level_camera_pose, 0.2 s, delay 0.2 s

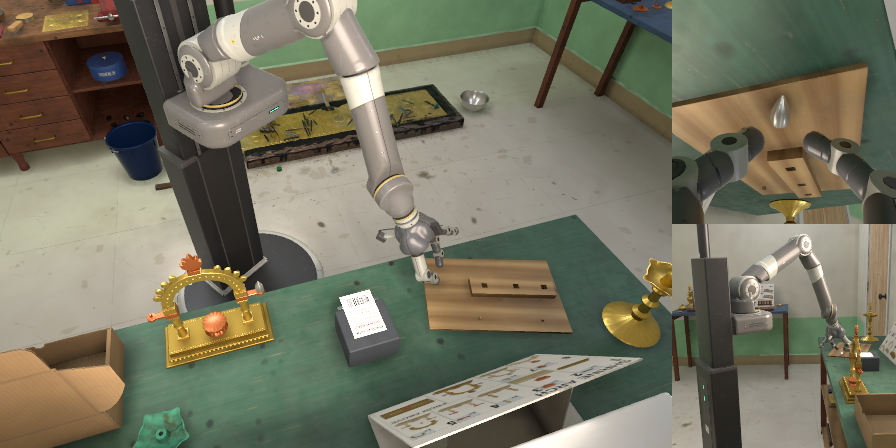R 246 905 701, 48 86 -16, 35 -2 94, 32, tips 0 -29 175, 30 122 159, 0 27 178, -30 123 159. Base. Camera 960, -1 72 69, 100 1 0
R562726425548586484535498594032t500500500i500500500m500500500r500500500 B500500500

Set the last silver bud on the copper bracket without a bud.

R561726425562575476538498592033t500501500i500503497r500503498
